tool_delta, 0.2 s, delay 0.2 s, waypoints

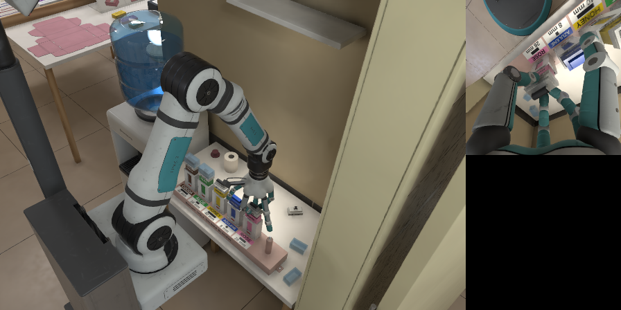R 99 1013 848, -2 100 -4, 71 4 70, 24, tips 0 -24 145, 89 -29 145, 9 15 145, -10 16 143, -94 -30 144. Base. Camera 1185, 2 68 74, 100 -3 0

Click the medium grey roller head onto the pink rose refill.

R500501516500500500485t501532478i501500500m499468480r494481493l495499496 B500500500
